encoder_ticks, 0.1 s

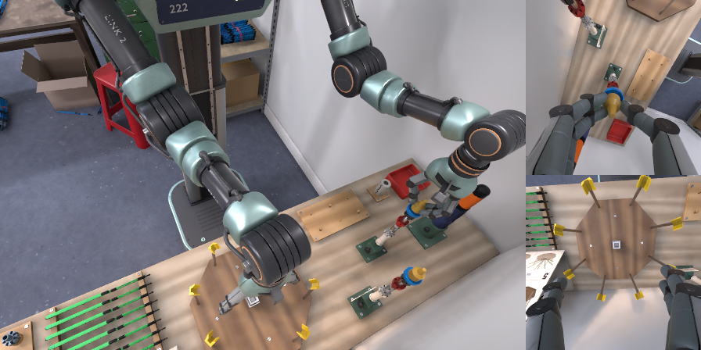R joints 41 -15 61 -11 -103 -83, 611 -110 1038, 0 0 -100, 0 100 0, 126, tips 0 -75 146, 12 74 147, -12 74 147. L joints 40 8 71 6 -112 16, 605 303 1075, 0 0 -100, -95 -33 0, 15, tips 0 17 146, 12 -16 147, -12 -14 146. Torso joints 897. Base. Camera 709 -212 1633, -47 32 -82, 44 89 9
2516,1880,2742,1919,878,1108,126,0,-75,146,12,74,147,-12,74,147,2504,2141,2860,2121,779,2232,15,0,17,146,12,-16,147,-12,-14,146,897,0,0,2048

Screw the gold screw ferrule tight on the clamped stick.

2516,1880,2741,1919,878,1108,126,0,-75,146,12,74,147,-12,74,147,2507,2141,2855,2121,781,1907,0,0,2,139,12,-4,142,-12,-6,143,897,0,0,2048
